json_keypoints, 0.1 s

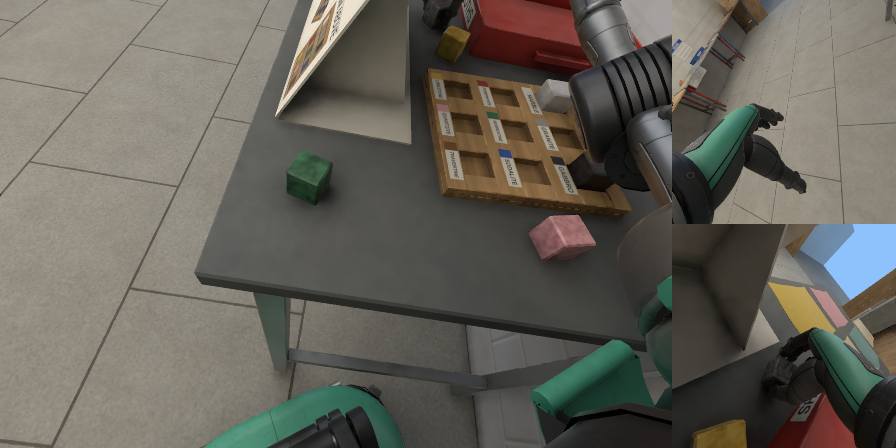R 735 -529 26, 11 0 -99, 99 4 11, 34, tips 15 14 125, 24 64 125, 6 64 125, -10 40 59, -21 40 54. L 431 444 112, 0 0 -100, -100 0 0, 96, tips 15 12 123, 21 -106 124, 4 -106 125, -13 -107 122, -28 -104 102. Base. Head -25 42. Camera 206 -35 302, 43 -31 -85, -40 -91 13
{"right": {"points": [720.8, -528.5, 145.5, 707.6, -529.9, 23.2, 761.5, -527.6, 29.4], "thumb": [14.7, 14.5, 124.6], "index": [24.3, 63.7, 125.4], "middle": [5.5, 63.9, 125.4], "ring": [-9.7, 40.2, 59.2], "little": [-21.2, 39.7, 54.1]}, "left": {"points": [430.8, 443.9, 231.8, 372.8, 443.9, 111.8, 488.8, 443.8, 111.8], "thumb": [15.0, 12.0, 123.1], "index": [21.1, -105.6, 124.2], "middle": [4.0, -106.2, 125.3], "ring": [-12.6, -106.9, 121.5], "little": [-28.2, -104.4, 102.2]}, "base": [0.0, 0.0, 0.000], "head": [-0.437, 0.733]}

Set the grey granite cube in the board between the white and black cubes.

{"right": {"points": [721.0, -528.5, 156.5, 715.3, -529.6, 35.0, 754.4, -527.9, 39.5], "thumb": [17.8, 46.1, 117.0], "index": [21.8, 48.4, 120.3], "middle": [5.1, 49.4, 119.3], "ring": [-9.7, 41.2, 57.3], "little": [-21.2, 40.6, 52.9]}, "left": {"points": [430.9, 443.9, 231.9, 372.8, 443.9, 111.9, 488.8, 443.7, 111.9]}, "base": [-0.1, 0.0, 0.000]}
